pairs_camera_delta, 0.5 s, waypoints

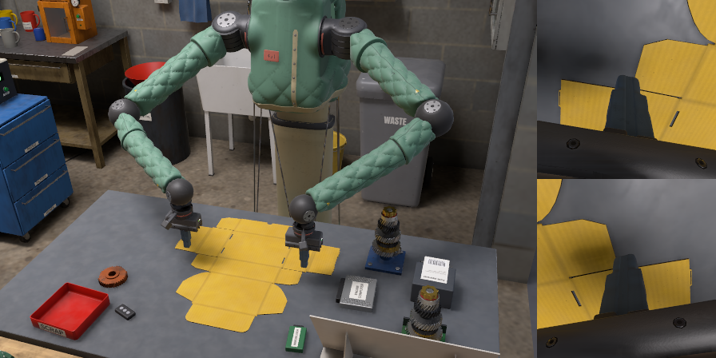R -278 221 1898, 4 86 51, -95 -12 28, 0. L 115 270 1781, 4 86 51, -95 -12 29, 0. Base. Camera 2032, -4 -86 -51

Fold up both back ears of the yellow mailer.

R: position x=+8 y=+47 z=+25 rotation rx=-0.4 ry=+0.6 rz=+0.1 | L: position x=+3 y=+47 z=+26 rotation rx=+0.4 ry=-0.6 rz=+0.0 | base forward=+0 left=+0 turn_left=+0.0
